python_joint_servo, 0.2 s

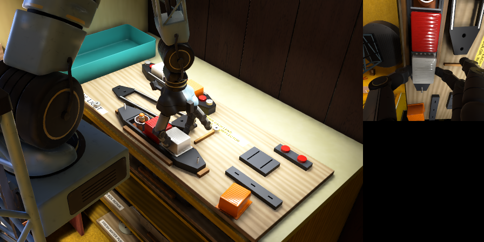R joints -13 35 -10 138 40 7 -28, 493 24 88, 4 -2 -100, 99 -13 4, 50, tips 0 -38 176, 30 95 176, 0 35 178, -30 104 172. Torso joints 638. Base. Camera -221 -559 827, 63 50 -60, 64 -76 4
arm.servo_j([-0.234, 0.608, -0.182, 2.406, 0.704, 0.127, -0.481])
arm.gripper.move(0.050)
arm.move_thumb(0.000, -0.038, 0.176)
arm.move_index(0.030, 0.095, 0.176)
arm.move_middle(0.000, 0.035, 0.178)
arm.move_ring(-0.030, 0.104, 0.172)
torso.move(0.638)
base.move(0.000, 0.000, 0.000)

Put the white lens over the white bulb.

arm.servo_j([-0.213, 0.618, -0.160, 2.405, 0.708, 0.111, -0.487])
arm.gripper.move(0.035)
arm.move_thumb(0.000, -0.023, 0.173)
arm.move_index(0.030, 0.096, 0.176)
arm.move_middle(0.000, 0.014, 0.173)
